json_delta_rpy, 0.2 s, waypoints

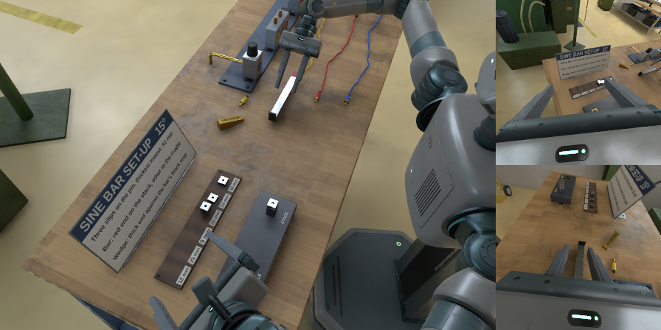R 468 -385 970, 27 73 -62, 94 -34 0, 45. L 640 327 1204, 53 -60 -60, -59 -77 24, 128. Base. Camera 519 553 1834, 5 -58 -81, -100 -8 0

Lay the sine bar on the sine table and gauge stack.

{"right": {"position": {"x": -2.7, "y": -44.9, "z": -31.0}, "rotation": {"roll": -0.3, "pitch": 0.1, "yaw": 0.0}}, "left": {"position": {"x": 0.1, "y": -0.2, "z": 0.0}}}
